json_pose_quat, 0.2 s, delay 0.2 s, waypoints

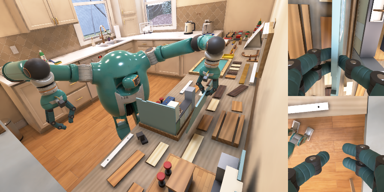R 404 -358 277, 1 1 -100, 49 -87 0, 18, tips 0 -18 146, 12 17 147, -12 17 146. L 497 294 236, -14 2 -99, -87 -48 11, 2, tips 0 10 145, 12 -10 145, -12 -9 146. Base. Camera 987 -213 639, -81 29 -51, 41 90 -13
{"right": {"position": [0.404, -0.358, 0.277], "rotation": [0.003, -0.967, -0.256, -0.007], "gripper": 0.018, "thumb": [0.000, -0.018, 0.146], "index": [0.012, 0.017, 0.147], "middle": [-0.012, 0.017, 0.146]}, "left": {"position": [0.497, 0.294, 0.236], "rotation": [0.028, 0.859, -0.508, -0.063], "gripper": 0.002, "thumb": [0.000, 0.010, 0.145], "index": [0.012, -0.010, 0.145], "middle": [-0.012, -0.009, 0.146]}, "base": [0.000, 0.000, 0.000]}

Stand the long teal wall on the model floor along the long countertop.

{"right": {"position": [0.404, -0.358, 0.276], "rotation": [0.000, -0.967, -0.256, -0.006], "gripper": 0.019, "index": [0.012, 0.017, 0.146]}, "left": {"position": [0.486, 0.282, 0.231], "rotation": [0.048, 0.857, -0.508, -0.076], "gripper": 0.000, "thumb": [0.000, -0.011, 0.133], "index": [0.012, 0.004, 0.139], "middle": [-0.012, 0.006, 0.140]}}
